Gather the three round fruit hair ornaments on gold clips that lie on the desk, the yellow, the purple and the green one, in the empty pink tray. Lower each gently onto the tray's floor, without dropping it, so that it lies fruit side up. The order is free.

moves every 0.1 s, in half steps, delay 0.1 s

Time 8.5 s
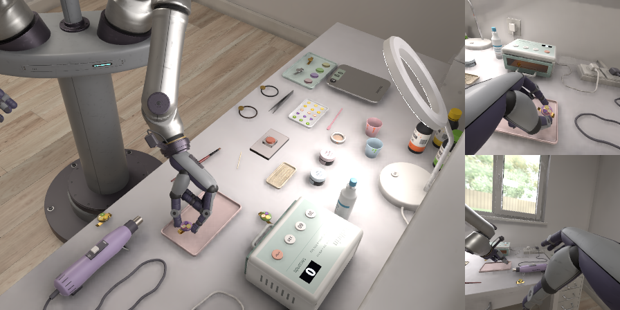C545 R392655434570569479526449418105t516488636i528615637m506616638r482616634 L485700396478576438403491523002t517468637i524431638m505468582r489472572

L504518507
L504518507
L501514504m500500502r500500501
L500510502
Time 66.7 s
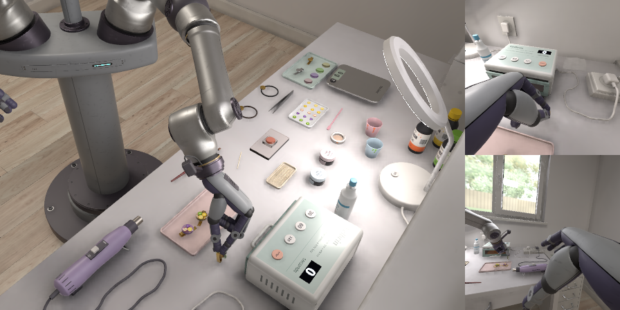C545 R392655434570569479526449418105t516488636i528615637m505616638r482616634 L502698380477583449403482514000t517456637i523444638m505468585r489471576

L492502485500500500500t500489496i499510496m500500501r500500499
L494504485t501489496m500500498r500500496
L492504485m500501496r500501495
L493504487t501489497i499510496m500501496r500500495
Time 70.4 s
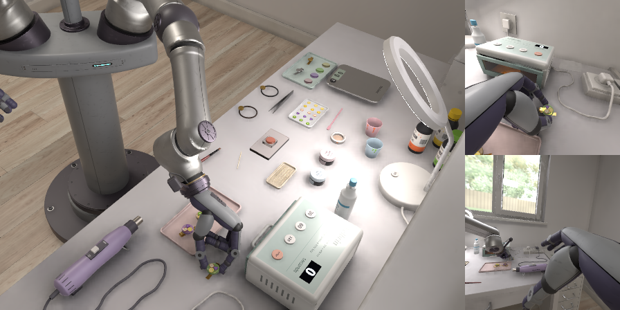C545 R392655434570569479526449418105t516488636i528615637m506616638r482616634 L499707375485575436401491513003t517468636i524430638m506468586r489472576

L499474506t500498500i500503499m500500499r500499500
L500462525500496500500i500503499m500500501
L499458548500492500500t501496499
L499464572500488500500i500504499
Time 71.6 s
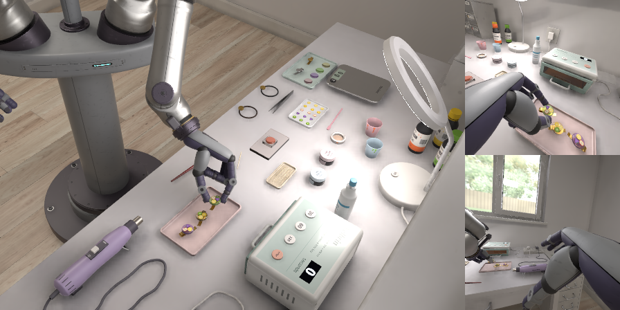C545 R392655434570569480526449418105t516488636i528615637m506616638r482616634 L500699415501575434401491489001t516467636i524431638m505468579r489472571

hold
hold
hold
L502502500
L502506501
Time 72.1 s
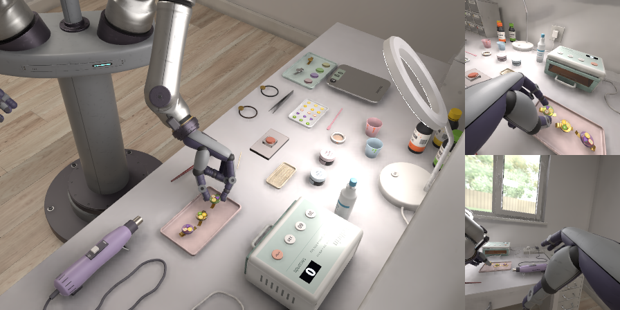C545 R392655434570569479526449418105t516488636i528615637m506616638r482616634 L499701416501575434401491488001t516467636i524432638m505468579r489472571

L502510501
L502512501
L502512501
L502510501
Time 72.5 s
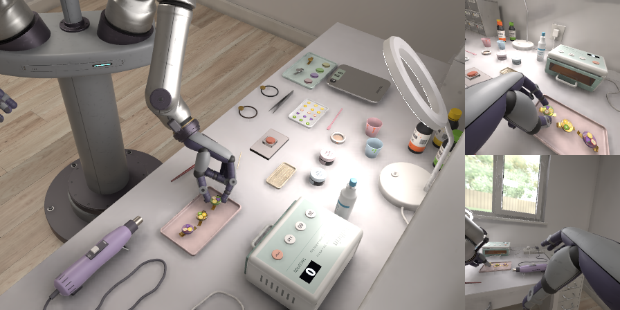C545 R392655434570569479526449418105t516488636i528615637m505616638r482616634 L500703417501575434401491488001t516467636i524432638m505468579r489472571

L500510502
L500510502
L500510500
L500500500
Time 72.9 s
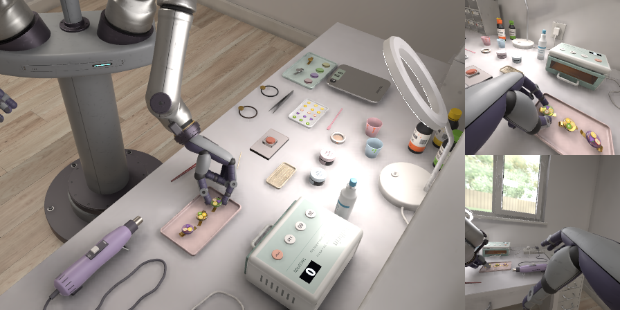C545 R392655434570569479526449418105t516488636i528615637m505616638r482616634 L500705417501575434401491488001t517467636i524432638m506468579r489472571

hold
hold
hold
hold
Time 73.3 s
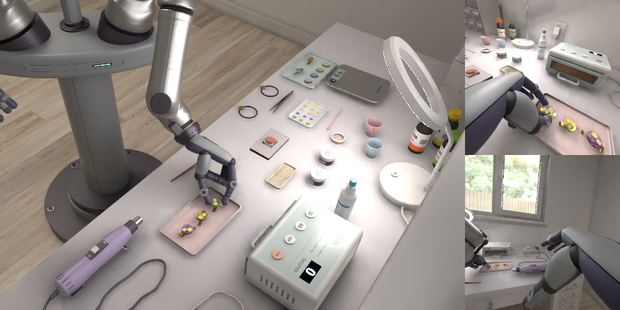C545 R392655434570569479526449418105t516488636i528615637m506616638r482616634 L500705417501575434401491488001t516467636i524432638m506468579r489472571

hold
Lt502491498i499509497m500500499
Lt501496499i500504499
Lt500501500i500499500m500500501
Lm500500501
Lt500502500i500499500
Lt500502500i500498500
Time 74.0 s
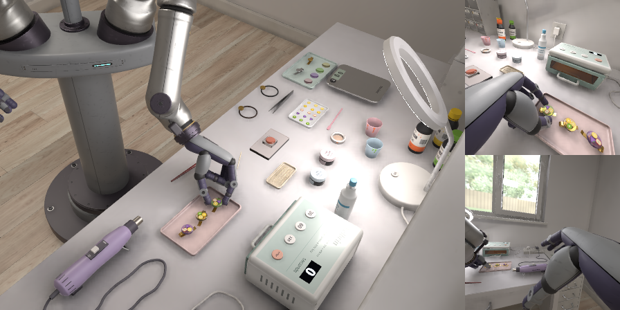C545 R392655434570569479526449418105t516488636i528615637m506616638r482616634 L500705417501575434401491488003t516469636i524430638m505468579r489472571

Lt500503500i500497500
Lt500504500i500496500m500499508r500499507
Li500496500m500498510r500499510
Lm500497510r500499512
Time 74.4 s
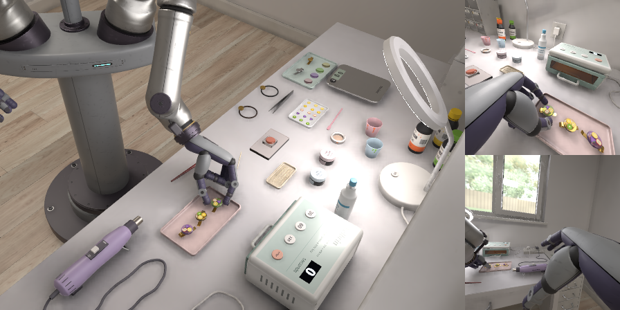C545 R392655434570569479526449418105t516488636i528615637m505616638r482616634 L500705417501575434401491488009t516472636i525426638m506467584r489472575

Lm500497509r500498510
L500492500t500503500i500498500m500498508r500498507
L500478502t500502500i500499500m500499506
L498460511t501507500i501494500
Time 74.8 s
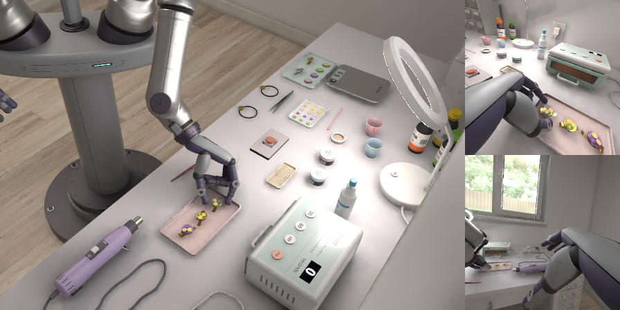C545 R392655434570569479526449418105t516488636i528615637m505616638r482616634 L500703417501575434401491488014t516475636i525423638m505464596r489470587

L494444520t501511500i501489500m500500502
L493428532t500515500i501485500r500500501
L491422547i501489500
L487424559
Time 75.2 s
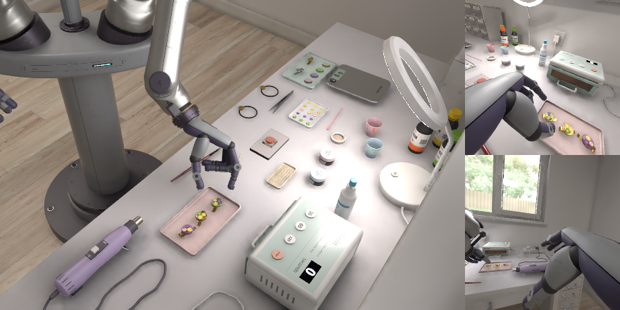C545 R392655434570569480526449418105t516488636i528615637m506616638r482616634 L499690423502575434401492488034t516488637i526410638m506464598r489470588

L484434563
L485452557
L486470544
L492484527
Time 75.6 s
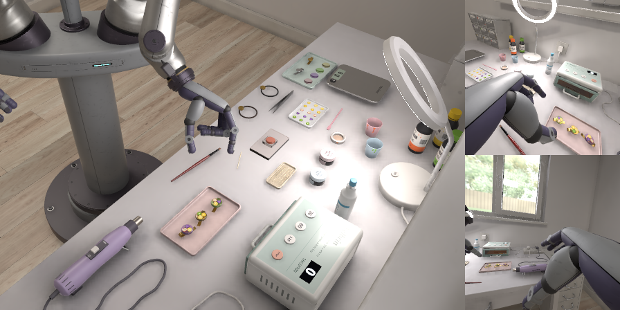C545 R392655434570569480526449418105t516488636i528615637m506616638r482616634 L496677435501575434401491488039t516491636i526407638m505464598r489470588

hold
hold
L500502500
hold
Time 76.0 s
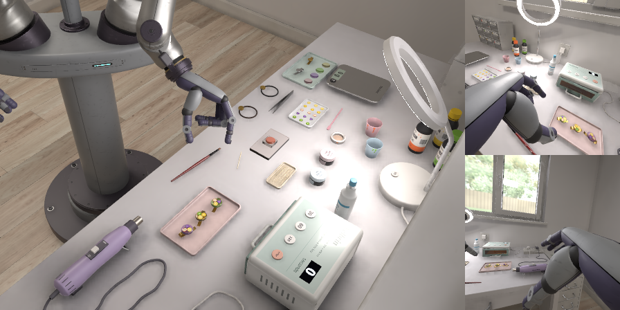C545 R392655434570569479526449418105t516488636i528615637m505616638r482616634 L495676437501575434401491488039t516491636i526407638m506464599r489470588

L500500500
hold
hold
hold
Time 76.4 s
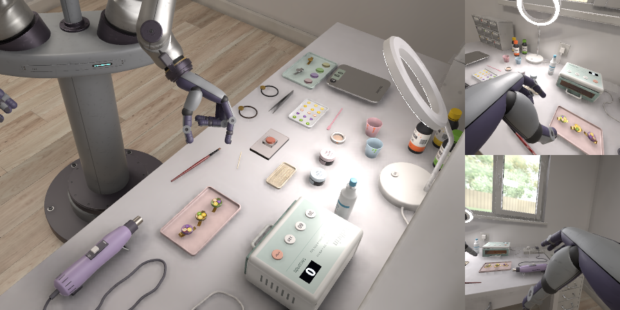C545 R392655434570569479526449418105t516488636i528615637m505616638r482616634 L495676437501575434401491488039t516491636i526407638m505464599r489470588

hold
hold
hold
hold
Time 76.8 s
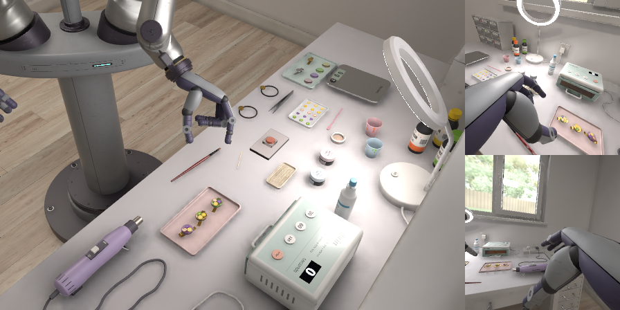C545 R392655434570569479526449418105t516488636i528615637m505616638r482616634 L495676437501575434401491488039t516491636i526407638m506464599r489470588

done
